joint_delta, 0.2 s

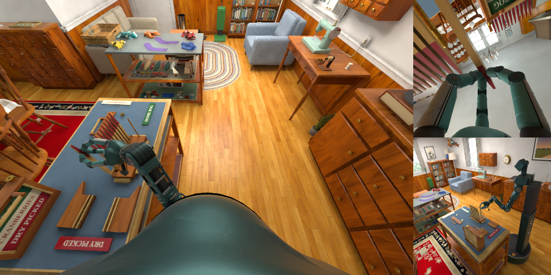R joints -41 15 125 20 -85 -55, 365 437 1134, 2 100 1, -55 1 84, 7, tips 0 -8 152, 16 9 152, -8 5 151. Torso joints 698. Base. Camera 104 1 1583, 59 1 -81, 1 -100 0

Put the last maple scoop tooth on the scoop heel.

R509499446509559449493t501505497i488490492m505503498 B500500500
